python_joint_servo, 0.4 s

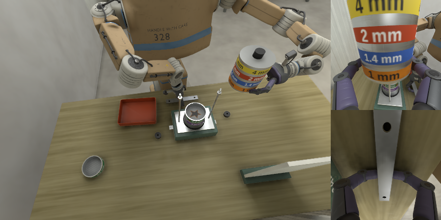R joints 84 -6 -120 105 -52 -20 25, 244 1 -2, 3 21 -98, -99 16 0, 23, tips 0 -21 129, 0 18 130. L joints 65 50 -54 82 -46 58 141, 443 158 350, -5 -100 0, -100 5 0, 91, tips 0 56 146, 0 -52 147. Torso joints 466. Base. Camera 720 -190 774, -49 8 -87, 27 96 -6
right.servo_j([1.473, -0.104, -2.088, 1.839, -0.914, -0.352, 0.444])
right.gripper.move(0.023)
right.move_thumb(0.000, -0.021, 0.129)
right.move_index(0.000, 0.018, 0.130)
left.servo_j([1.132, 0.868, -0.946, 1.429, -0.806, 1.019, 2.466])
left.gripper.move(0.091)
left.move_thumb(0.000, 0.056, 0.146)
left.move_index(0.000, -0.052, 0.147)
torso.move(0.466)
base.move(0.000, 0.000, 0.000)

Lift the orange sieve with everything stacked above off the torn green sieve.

right.servo_j([1.471, -0.104, -2.090, 1.836, -0.912, -0.352, 0.441])
right.gripper.move(0.008)
right.move_thumb(0.000, -0.015, 0.127)
right.move_index(0.000, 0.008, 0.126)
left.servo_j([1.126, 0.869, -0.939, 1.439, -0.804, 1.013, 2.471])
left.gripper.move(0.076)
left.move_thumb(0.000, 0.018, 0.142)
left.move_index(0.000, 0.003, 0.132)
